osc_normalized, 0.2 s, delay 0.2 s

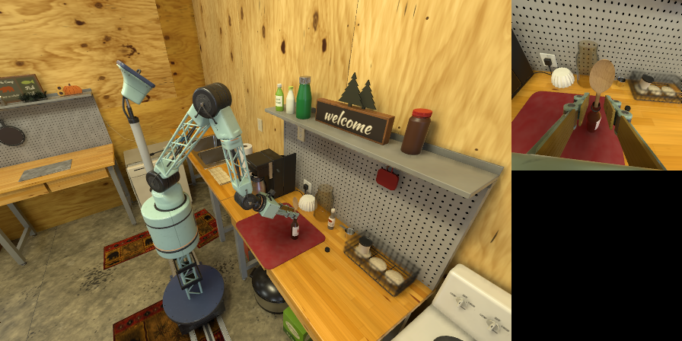R 595 -493 1151, 80 -7 -60, -8 -100 0, 40. Base. Camera -47 -1288 2033, 41 76 -51, 86 -50 -6

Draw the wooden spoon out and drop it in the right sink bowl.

[0.000, 0.000, 0.000, -0.009, -0.019, 0.003, 0.55, 0.000, 0.000, 0.000]
